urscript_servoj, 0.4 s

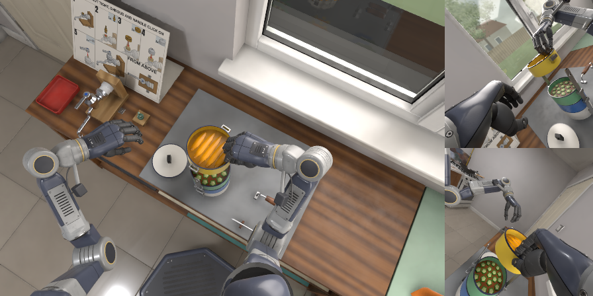R joints 38 31 0 109 77 -115 -43, 414 -232 329, 21 38 -90, 48 76 43, 0, tips 16 39 124, 21 52 126, 3 51 125, -13 56 121, -27 50 108. L joints -12 35 17 97 50 -97 -49, 508 29 306, 17 -42 -89, -35 82 -45, 29, tips 15 -25 124, 21 -69 126, 4 -69 125, -12 -70 121, -27 -71 109. Torso joints 671. Base. Camera 155 -157 1175, 33 -7 -94, -17 -99 1
servoj([0.6657, 0.5403, 0.0014, 1.9090, 1.3410, -2.0114, -0.7471]) # right
rq_move(255) # right
set_thumb([0.016, 0.039, 0.124]) # right
set_index([0.021, 0.052, 0.126]) # right
set_middle([0.003, 0.051, 0.125]) # right
set_ring([-0.013, 0.056, 0.121]) # right
set_little([-0.027, 0.050, 0.108]) # right
servoj([-0.2073, 0.6030, 0.2961, 1.6958, 0.8709, -1.7013, -0.8557]) # left
rq_move(178) # left
set_thumb([0.015, -0.025, 0.124]) # left
set_index([0.021, -0.069, 0.126]) # left
set_middle([0.004, -0.069, 0.125]) # left
set_ring([-0.012, -0.070, 0.121]) # left
set_little([-0.027, -0.071, 0.109]) # left
set_torso([0.671])
set_base([0.000, 0.000, 0.0000])

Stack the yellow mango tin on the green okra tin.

servoj([0.8069, 0.5171, -0.1910, 1.8389, 1.4138, -1.9814, -0.9019]) # right
rq_move(254) # right
set_thumb([0.017, 0.075, 0.105]) # right
set_index([0.018, 0.027, 0.112]) # right
set_middle([0.004, 0.044, 0.121]) # right
set_ring([-0.012, 0.052, 0.120]) # right
servoj([-0.2071, 0.6031, 0.2963, 1.6972, 0.8713, -1.7023, -0.8549]) # left
rq_move(177) # left
set_ring([-0.012, -0.069, 0.121]) # left
